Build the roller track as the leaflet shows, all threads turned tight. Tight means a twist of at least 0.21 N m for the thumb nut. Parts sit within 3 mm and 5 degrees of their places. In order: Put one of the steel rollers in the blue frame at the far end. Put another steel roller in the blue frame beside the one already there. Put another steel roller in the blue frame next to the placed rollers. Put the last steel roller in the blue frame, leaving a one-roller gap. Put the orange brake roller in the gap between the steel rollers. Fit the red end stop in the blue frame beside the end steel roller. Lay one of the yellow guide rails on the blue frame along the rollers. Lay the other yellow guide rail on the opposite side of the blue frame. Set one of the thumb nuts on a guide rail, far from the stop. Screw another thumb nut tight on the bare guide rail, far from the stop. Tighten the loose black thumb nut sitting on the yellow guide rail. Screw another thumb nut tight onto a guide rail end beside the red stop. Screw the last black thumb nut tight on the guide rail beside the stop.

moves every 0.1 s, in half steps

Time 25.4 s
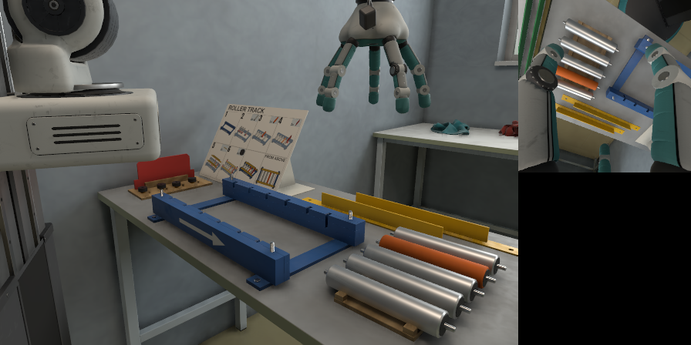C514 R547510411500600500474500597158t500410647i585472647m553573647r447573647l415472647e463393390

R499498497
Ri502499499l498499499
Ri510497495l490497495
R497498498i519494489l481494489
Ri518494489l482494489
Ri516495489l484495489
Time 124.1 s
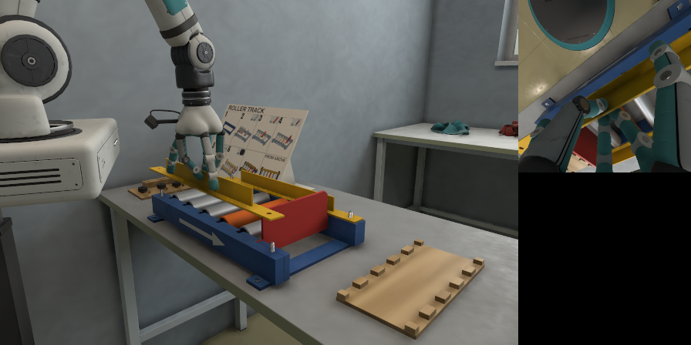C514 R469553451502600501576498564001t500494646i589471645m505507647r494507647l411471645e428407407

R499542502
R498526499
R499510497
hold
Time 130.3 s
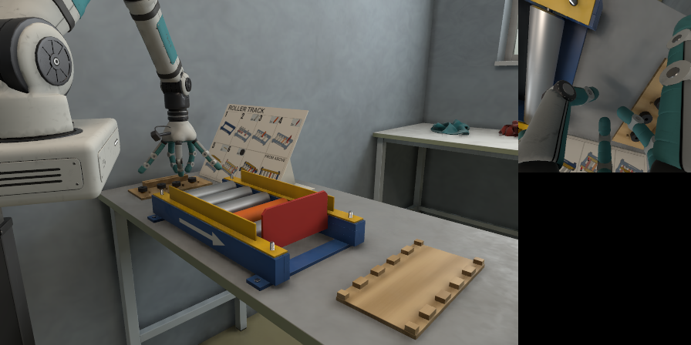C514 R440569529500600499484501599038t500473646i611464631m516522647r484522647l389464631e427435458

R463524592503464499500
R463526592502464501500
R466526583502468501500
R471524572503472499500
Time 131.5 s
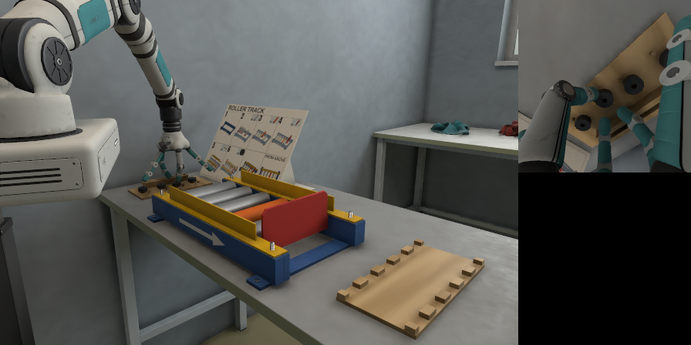C514 R430581557500600500448500586038t500473646i611464631m516522647r484522647l389464631e422459474

R501522498
R499520497
R499514497
R499508497
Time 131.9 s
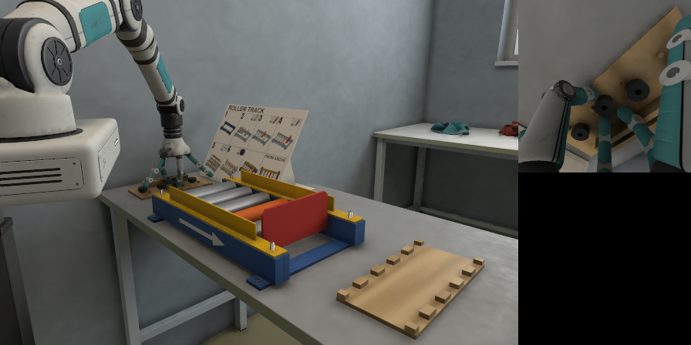C514 R430586557500600500449500586038t500473646i611464631m516522647r484522647l389464631e422462475

hold
hold
hold
Rt500503500i502500498m498496500r502497500
Rt500505500m497495500r503496500
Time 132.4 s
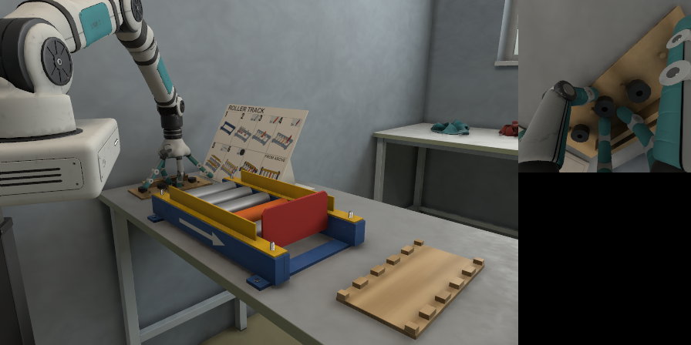C514 R430586557500600500449500586035t500475646i611464631m515520647r485521647l389464631e422462475

Rm497495500r503496500
Rt500505500i502499498m496495499r503496500l498499498
Rt500505500m496495499r503496500
Rt500499500m499499499r503496500
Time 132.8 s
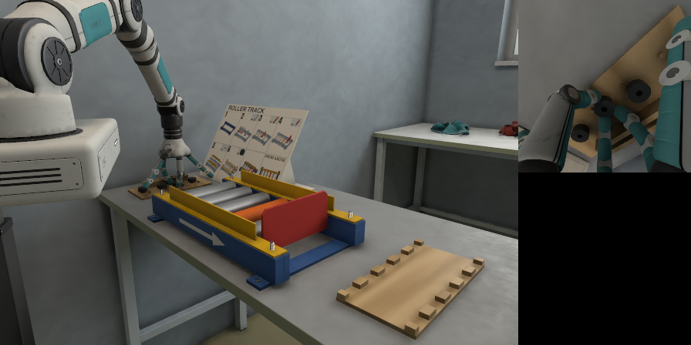C514 R430586557500600500449500586026t500479647i611464631m512517648r488517647l388463630e422462475

Rt500502499m499498499r501499499l499500499
Rt500506497i501500499m496495497r503496497l501501501
Rt500512494i497501502m494492495r505494495l504502504
Rt500514493i494502505m493490494r506492495l507502506
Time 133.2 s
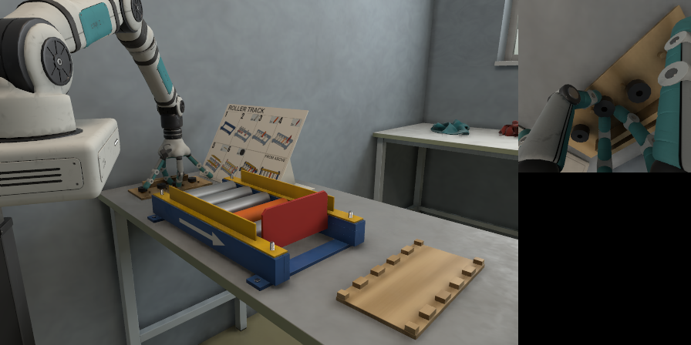C514 R430586557500600500449500586024t500479646i608465634m512517647r488516646l390465632e422462475

R499494497i493502505l507502506
R499480497t500512494i495501504l507502506
R499464497i498501502l506502504
R500446486500502500500m494489494l504501503
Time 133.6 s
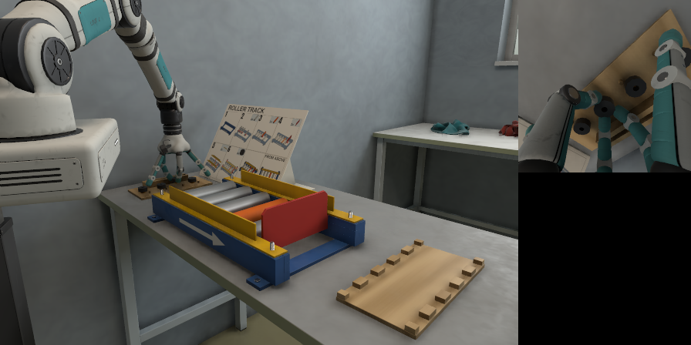C514 R430581557500600500449499586024t500480646i600467640m512517647r488516646l399467639e422460474

R501438465i500501500l504501502
R505440437500504500500i499500500l505501503
R508452410500506500500i499500501l503501502
R507464396500508500500i497500502l504502502
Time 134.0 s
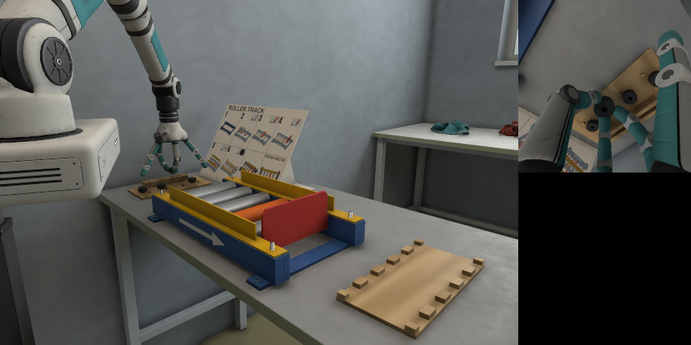C514 R431570542500600501452499588024t500480646i600468640m512516647r488516646l403468641e422443465

R508472391498506499500i496501502
R507480388498506499500i498500501
R507484388498508499500l504501502
R507488388497508501500i498501501l505501502
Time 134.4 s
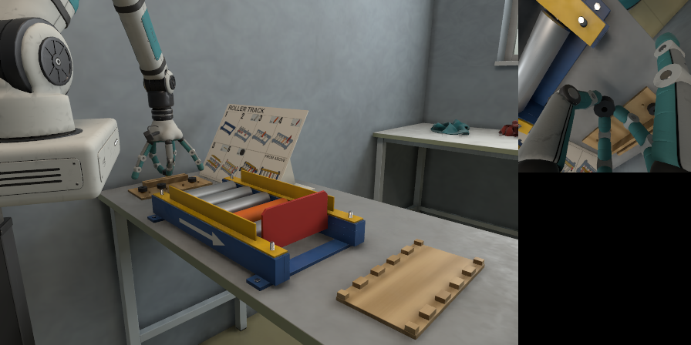C514 R432566519500600501457499590024t500480646i597468642m512516647r488516646l407470643e422428452

R508490391497506501500
R508494398498506499500
R508496410500506500500i497501501
R505500432
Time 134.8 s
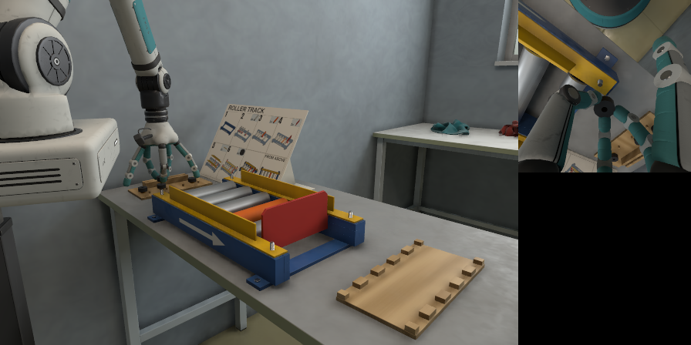C514 R434565498500600501461499592024t500480646i593470643m512516647r488516646l411471645e423420441

R502502456498502499500i497501501
R500502478498502499500i497501501
hold
hold
hold
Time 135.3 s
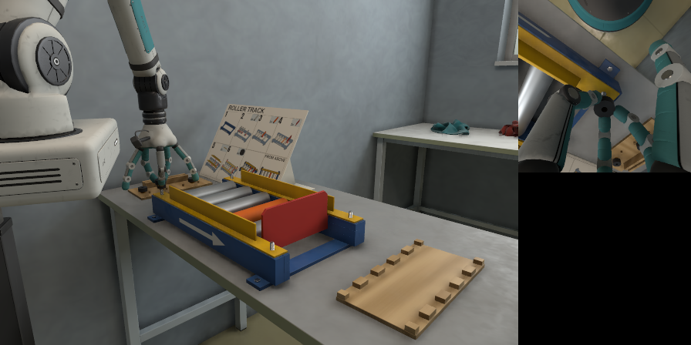C514 R434566494500600500462500592024t500480646i590471645m512516647r488516646l411471645e423418438

R501502498499500502500
R501506498498500503500
R501508498498500503500
R501508498
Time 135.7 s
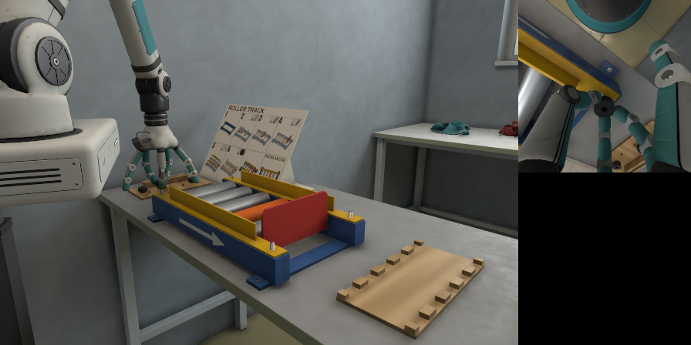C514 R434567494499600499462500592024t500480646i589471645m512516647r488516646l411471645e424419440

R501512498
R501516498
R501516498
R499512497
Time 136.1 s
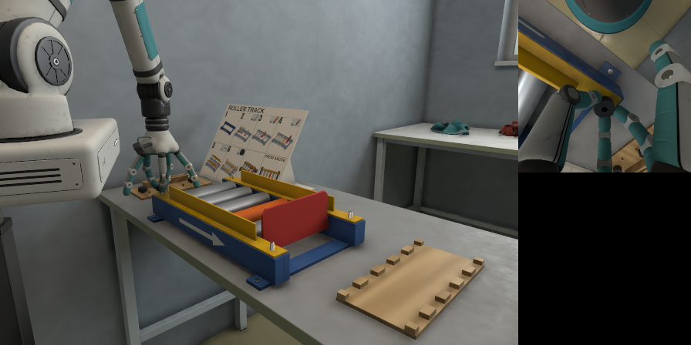C514 R434571495499600499462500592024t500480646i589471645m512516647r488516646l411471645e424421442

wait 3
Rt500509496m496491496r505495497
Rt500503499m498497499r502498499
Rt500499500m500501500r500501500
R501496498r499501500
R501480498m501501500
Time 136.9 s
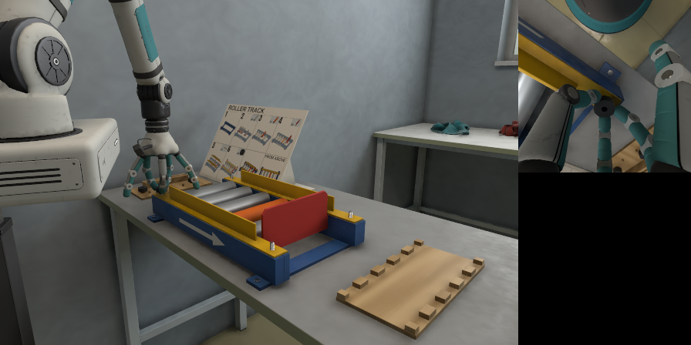C514 R434571494499600499462500592027t500478647i589471645m513518647r488517646l411471645e424421443

R499462497t500499499
R499468497t500497500m502502500r498502500
Rt500495500i510497495m503504499r497504500l489497494
Ri516495491r497504500l484495491
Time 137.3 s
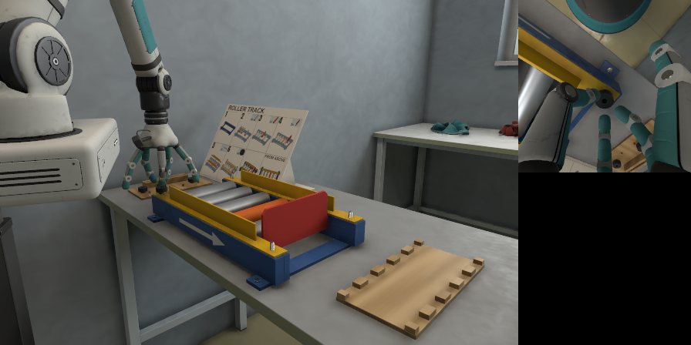C514 R434566494499600499462500592031t500475646i591470644m514519647r487518646l409470644e424418439

Ri514496492
Ri512496492r498502501l488496492
Rt500490503i503499497m506508503r494508503l497499497
Rt500474506i494502504m517524506r482524506l507502504
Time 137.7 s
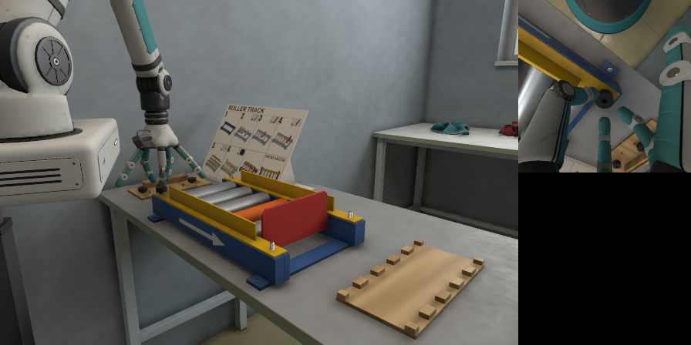C514 R434566494499600499462500592040t500472647i607466635m516523647r483522647l393465635e424419439

Rt500453504i484505510m528538504r471540503l517505510
Rt500447498i481506510m530541498r469542498l518506510
Rt500464495m523532494r477532494l514505507
Rt500480495i492502504
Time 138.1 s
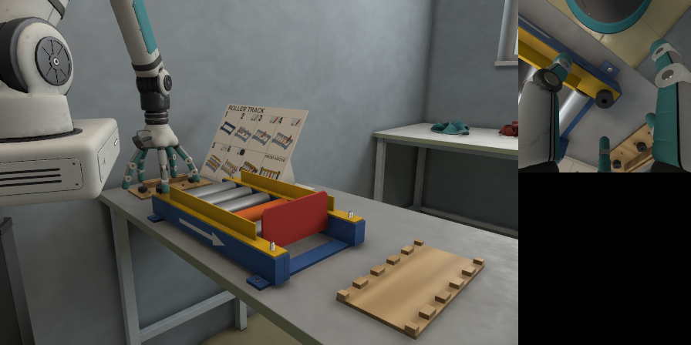C514 R434566494499600499462500592147t500417649i588471645m547565649r452565649l411471645e424419439

Rt500492497m506508497l503501502
Ri499500501
hold
R498496499t500505500i498501500m499498500r501499500l503501500
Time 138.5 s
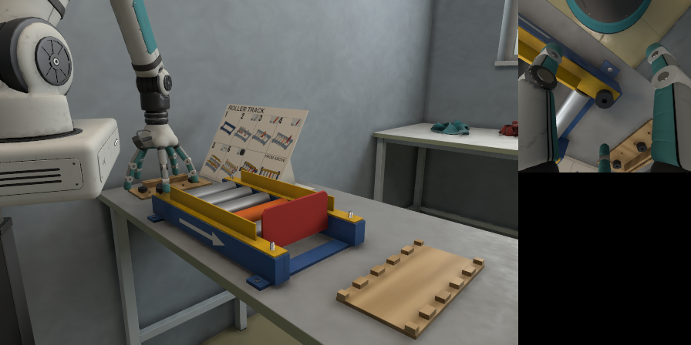C514 R434566494499600499462500592158t500409646i586472647m553573646r447572646l414472647e424419439

R501486503500498500500t500509500i495502500m497495500r503496500l506502500
R501476510t500512500i492503500m495493500r505493500l508503500
R502474527500496500500t500510500i490503500m494492500r506492500l509503500
R503478544500492500500t500508500i490503500m494492500r507491500l510503500
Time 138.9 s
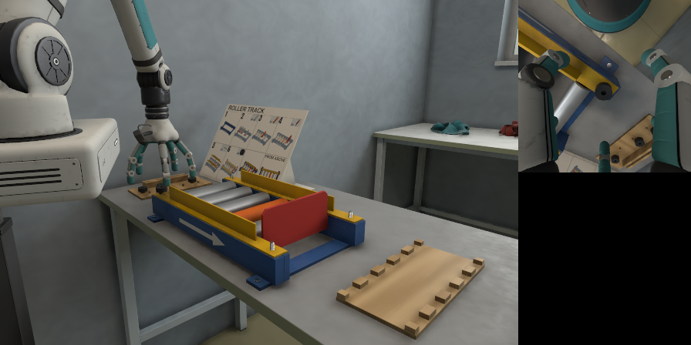C514 R434562497499600499460500592145t500421647i578475647m548565647r452566647l422475647e423418438

R506486561500490500500t500506500i490503500m493491500r507491500l510503500
R507494571500488500500t500504500i490503500m493491500r507491500l510503500
R505502577502486501500t500505500i490503500m493491500r507491500l510503500
R505508581502486501500t500506500i490504500m493491500r507491500l511503500
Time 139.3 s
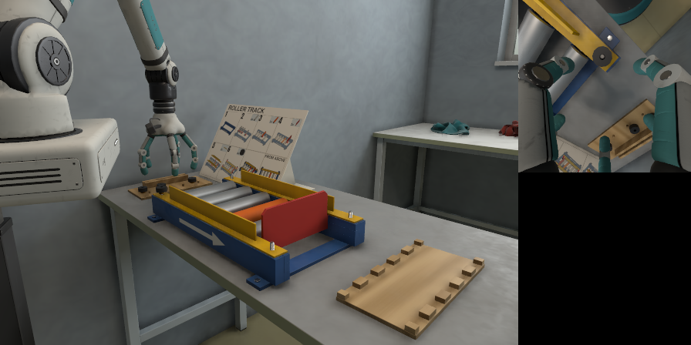C514 R436561512498600499452500588122t500428647i566478647m540555647r460555647l434479647e424423445

R507512583501486498500t500507500i490504500m493491500r507491500l511503500
R507516583501488498500t500508500i489504500m493491500r507490500l511503500
R505518581503488499500t500508500i489503500m493490500r507490500l511504500
R508520581503486499500t500508500i489503500m493490500r507490500l511504500
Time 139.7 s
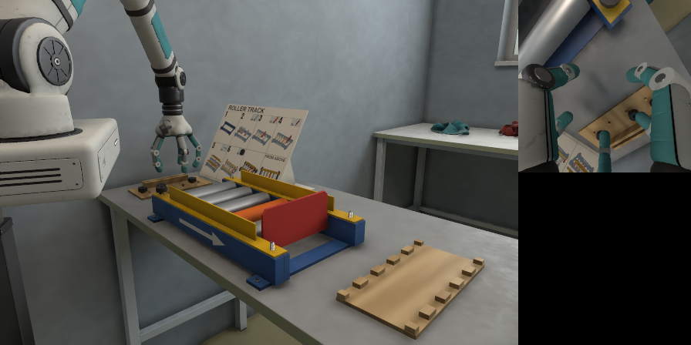C514 R437565531499600499444501583098t500437647i554483647m532544647r468544647l447482647e425433457

R508522581503486499500t500508500i489503500m493490500r507490500l511504500
R506522580503488499500t500509500i489504500m493490500r507490500l511504500
R506522580503488499500t500510500i488504500m493490500r507490500l511504500
R506522580503486499500t500511500i488504500m493490500r507490500l512504500
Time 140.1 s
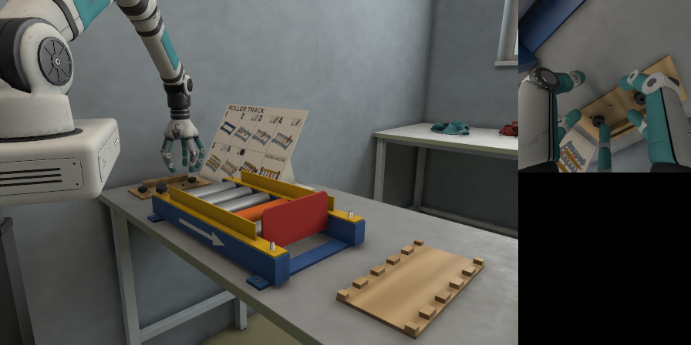C514 R439570548499600499436500577073t500448647i541487647m524533647r476533647l460487647e426447467

R505524577500486500500t500511500i488504500m493490500r507490500l512504500
R504522571501488498500t500511500i488504500m497495500r503495500l511503500
R503522562503490499500t500511500i494502500m497495500r503495500l506502500
R503518552503492499500t500511500i495502500m497497500r502497500l505501500
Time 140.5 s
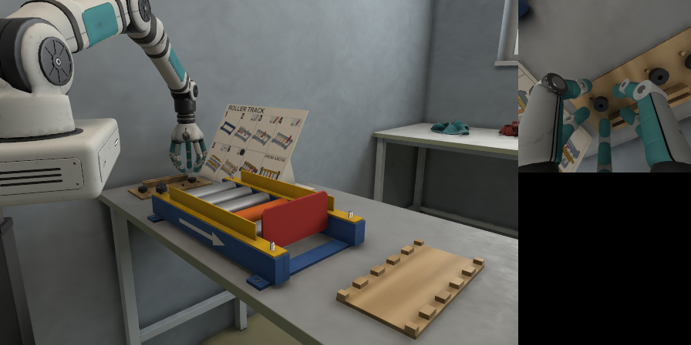C514 R440575564500600499429501570051t500461647i528491647m518525647r482525647l472491647e427464475

R502518534503494499500t500511500
R500514519t500503499i494502498m497496498r503496498l506502498
R500508507t500505498i490503496m494491496r506491496l510503496
Rt500503500i500500499m500499500r501500500l500500499
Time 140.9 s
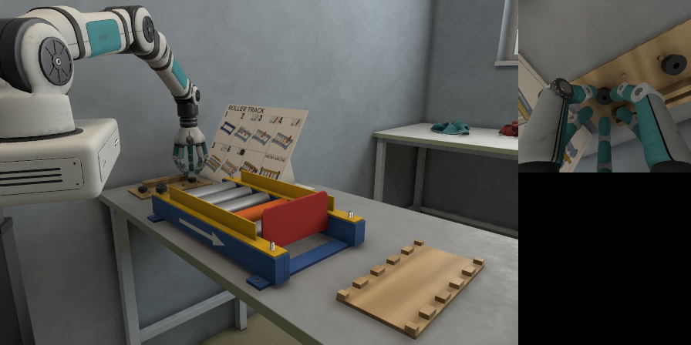C514 R441578570500600500427500568037t500470646i523493646m514520646r485520646l478493646e427473478

Rt500504499i498500499m498498499r502498499l502501499
Rt500507498i495502497m496495497r504495497l505502497
R499500497t500500501i503499501m502503501r498503501l496499501
R498508496
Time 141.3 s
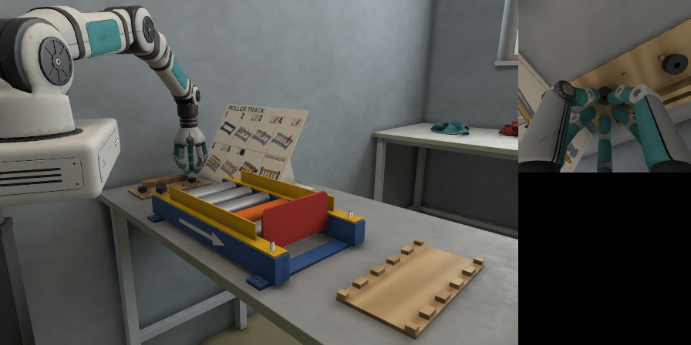C514 R441579570500600500427500569029t500475646i520493644m512517645r488517644l479493644e427474478

R498518496t500497502
R498524496
R499522497i502499501
R499518497
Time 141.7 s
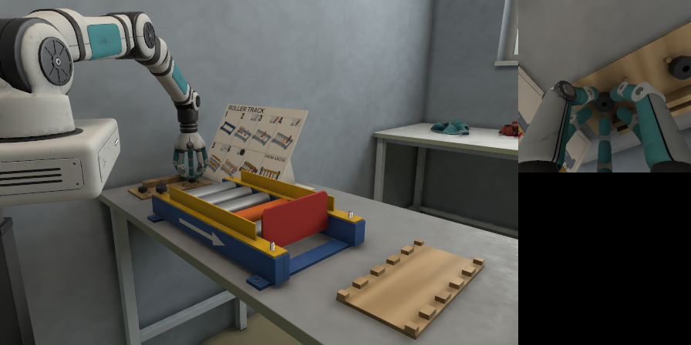C514 R441584570500600500427500569037t500473647i525492646m515521646r485522646l474492646e427477478

R499514497
R499508497
hold
hold
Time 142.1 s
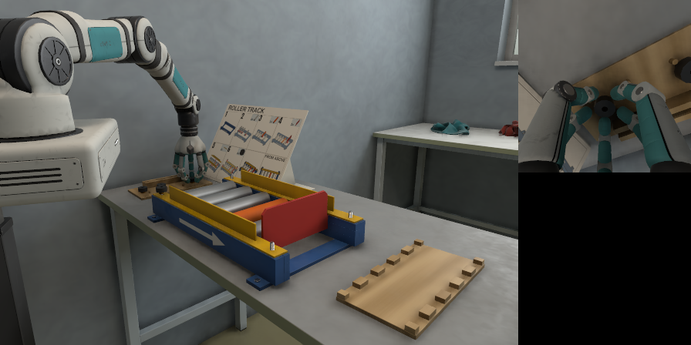C514 R441586570500600500427500569037t500473647i526492647m515522646r485522646l474492646e427478479

hold
hold
hold
R498496496
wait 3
Rt500504500i497501500m498497500r502498500l502501501
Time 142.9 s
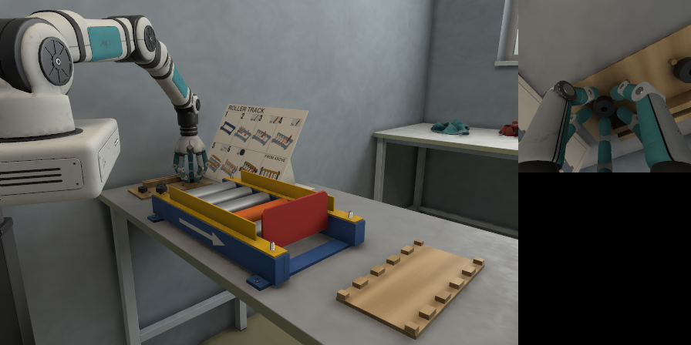C514 R441586570500600500427500569037t500473647i526492647m515522646r485522646l474492646e427478479

R499496497500498500500t500506500i495502500m498496500r502496500l504501501
Rm497496500r503496500
R499498497t500506500i495502500m497496500r503496500l505502500
Rt500506500i495502500m497496500r503496500l506502500
